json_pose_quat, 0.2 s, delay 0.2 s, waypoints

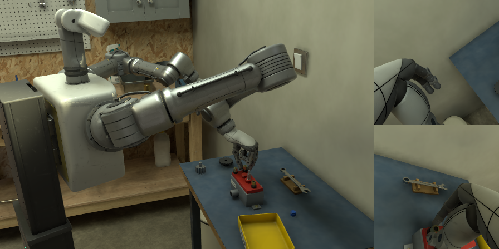R 534 -183 82, 1 1 -100, 57 -82 0, 4, tips 16 36 134, 17 64 136, 7 48 68, -11 46 60. L 605 127 182, 0 0 -100, -95 31 0, 67, tips 12 -9 134, 26 -92 136, 6 -93 136, -11 -44 71. Base. Camera -232 -1016 692, 50 78 -37, 83 -55 -4
{"right": {"position": [0.534, -0.183, 0.082], "rotation": [0.003, -0.954, -0.300, -0.005], "gripper": 0.004, "thumb": [0.016, 0.036, 0.134], "index": [0.017, 0.064, 0.136], "middle": [0.007, 0.048, 0.068], "ring": [-0.011, 0.046, 0.060]}, "left": {"position": [0.605, 0.127, 0.182], "rotation": [0.001, 0.587, -0.810, -0.001], "gripper": 0.067, "thumb": [0.012, -0.009, 0.134], "index": [0.026, -0.092, 0.136], "middle": [0.006, -0.093, 0.136], "ring": [-0.011, -0.044, 0.071]}, "base": [0.000, 0.000, 0.000]}

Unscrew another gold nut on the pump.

{"right": {"position": [0.534, -0.183, 0.083], "rotation": [0.001, -0.987, 0.162, -0.003], "gripper": 0.011, "thumb": [0.015, 0.032, 0.134], "index": [0.016, 0.071, 0.135], "middle": [0.007, 0.046, 0.074], "ring": [-0.011, 0.044, 0.067]}, "left": {"position": [0.606, 0.128, 0.182], "rotation": [-0.001, 0.593, -0.806, -0.001]}, "base": [0.000, 0.000, -0.001]}
